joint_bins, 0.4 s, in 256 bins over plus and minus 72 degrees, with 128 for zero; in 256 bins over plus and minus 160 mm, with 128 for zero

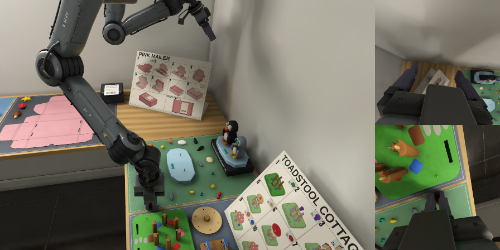R joints -35 -4 33 88 -25 -53 87, 93 -397 796, 0 0 -100, -99 10 0, 13. L joints -18 0 0 139 4 -87 -4, 410 252 1180, 56 0 -83, 0 -100 0, 94. Torso joints 683. Base. Camera 107 -920 1514, 15 79 -59, 99 -15 5

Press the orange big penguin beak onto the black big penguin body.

129 129 129 126 127 128 128 62 128 128 128 128 128 128 128 255 128 128 128 128
